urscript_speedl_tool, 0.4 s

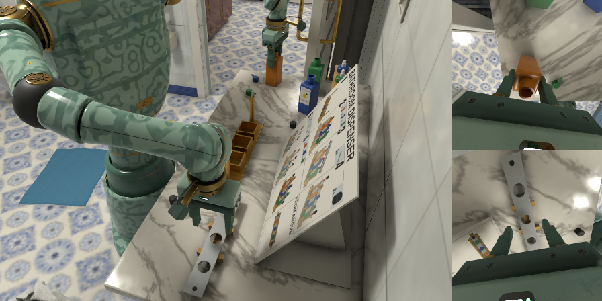R -51 561 409, 0 100 -1, -95 0 32, 60. L 151 547 1092, 1 100 0, -53 1 -85, 46. Base. Camera 638, -3 66 75, 100 4 0

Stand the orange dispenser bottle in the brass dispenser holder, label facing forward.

speedl(in_tool([0.000, 0.000, 0.000, 0.00, 0.00, 0.00]), a=5) # right
rq_move(115) # right
speedl(in_tool([0.003, 0.007, -0.081, -0.01, -0.01, -0.01]), a=5) # left
rq_move(172) # left
set_base([0.000, 0.000, 0.000])
